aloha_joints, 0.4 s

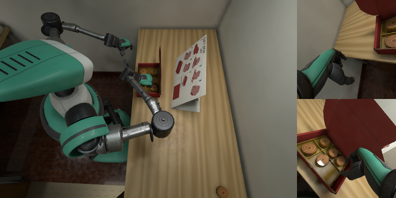R joints 90 20 -97 117 44 -98 109, 418 31 889, 1 0 -100, 98 -20 1, 15, tips 15 26 125, 15 70 126, 7 43 73, -10 40 65, -21 39 59. L joints 94 89 -102 134 41 -69 65, 424 344 887, -3 16 -99, -98 -20 0, 45, tips 15 -6 124, 15 -87 126, 6 -43 74, -9 -40 66, -22 -39 60. Torso joints 240. Base. Camera 220 -411 1758, 17 36 -92, 88 -48 -3
[1.636, 1.560, -1.776, 2.334, 0.714, -1.200, 1.129, 0.46, 0.015, -0.006, 0.124, 0.015, -0.087, 0.126, 0.006, -0.043, 0.074, -0.009, -0.040, 0.066, -0.022, -0.039, 0.060, 1.574, 0.341, -1.695, 2.043, 0.767, -1.704, 1.906, 0.16, 0.015, 0.026, 0.125, 0.015, 0.070, 0.126, 0.007, 0.043, 0.073, -0.010, 0.040, 0.065, -0.021, 0.039, 0.059, 0.240, 0.000, 0.000, 0.000]

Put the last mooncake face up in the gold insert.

[1.634, 1.550, -1.778, 2.330, 0.717, -1.190, 1.129, 0.44, 0.015, -0.009, 0.124, 0.015, -0.085, 0.126, 0.006, -0.043, 0.074, -0.009, -0.040, 0.066, -0.021, -0.039, 0.060, 1.669, 0.489, -1.803, 2.367, 0.891, -1.866, 2.281, 0.49, 0.015, 0.004, 0.125, 0.015, 0.090, 0.126, 0.006, 0.043, 0.074, -0.010, 0.041, 0.066, -0.021, 0.039, 0.059, 0.242, 0.000, 0.000, 0.000]
